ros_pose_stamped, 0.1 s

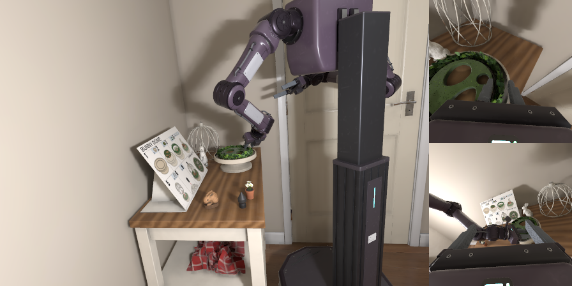R 319 12 380, 17 96 -23, 88 -26 -40, 110. L 405 173 107, 75 -5 -66, -7 -100 -1, 33. Base. Camera -665 810 448, 90 -37 -24, -40 -91 -12
right_pose: {position: {x: 0.3185, y: 0.0120, z: 0.3797}, orientation: {x: -0.695, y: -0.365, z: -0.381, w: 0.488}}
right_gripper: {position: 0.1100}
left_pose: {position: {x: 0.4053, y: 0.1726, z: 0.1073}, orientation: {x: 0.909, y: -0.034, z: 0.415, w: 0.012}}
left_gripper: {position: 0.0328}
base: {forward: 0.0000, left: 0.0000, turn_left: 0.000}

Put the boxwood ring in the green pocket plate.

right_pose: {position: {x: 0.3184, y: 0.0119, z: 0.3797}, orientation: {x: -0.695, y: -0.366, z: -0.381, w: 0.487}}
left_pose: {position: {x: 0.4021, y: 0.1727, z: 0.1116}, orientation: {x: 0.909, y: -0.034, z: 0.414, w: 0.012}}
base: {forward: 0.0001, left: 0.0000, turn_left: 0.000}
